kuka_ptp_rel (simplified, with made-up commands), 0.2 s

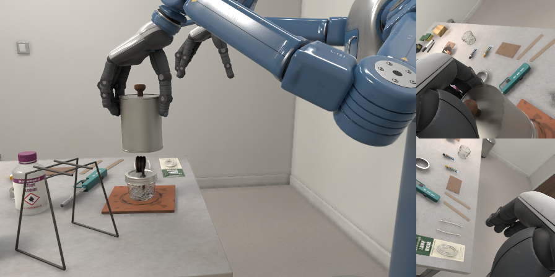R joints 92 15 -80 112 -122 102 -90, 642 110 309, 0 0 -100, 100 0 0, 136, tips 21 -15 175, 30 148 177, 6 149 178, -18 150 173, -40 147 146. L joints 41 58 -21 107 61 -84 16, 738 449 236, -2 0 -100, -98 18 2, 91, tips 22 -11 177, 30 -124 178, 5 -123 178, -17 -117 172, -39 -120 156. Torso joints 451. Camera 456 1244 346, 15 -96 -22, -99 -15 1

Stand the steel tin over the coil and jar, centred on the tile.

R: PTP_REL {A1 0.02, A2 -0.04, A3 0.00, A4 0.07, A5 0.01, A6 0.08, A7 0.09}
L: PTP_REL {A1 -0.06, A2 -0.77, A3 -0.58, A4 -0.47, A5 -0.88, A6 0.48, A7 0.00}
L: GRIP(76.3)
